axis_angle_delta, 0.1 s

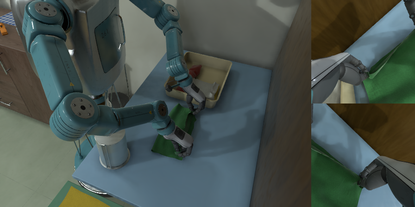R 474 -247 823, -3 3 -100, 99 -13 -4, 0, tips 14 40 124, 22 46 124, 4 49 125. L 487 -22 823, -5 -3 -100, -99 10 5, 0, tips 16 -49 121, 24 -55 125, 4 -52 123. Base. Camera 519 -775 1582, -19 69 -70, 97 26 0

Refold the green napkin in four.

right position: 0.4 0.0 0.0; rotation: -0.02 -1.00 -0.01 1.5; thumb: 0.1 0.0 0.0; index: 0.0 0.8 0.1; middle: 0.0 0.6 0.0
left position: 0.5 -0.1 0.0; rotation: -0.03 -1.00 0.00 1.6; gripper: 0.4; thumb: -0.1 1.3 0.3; index: -0.3 -0.3 0.0; middle: 0.0 -0.7 0.2
base: 0.0 0.0 0.0
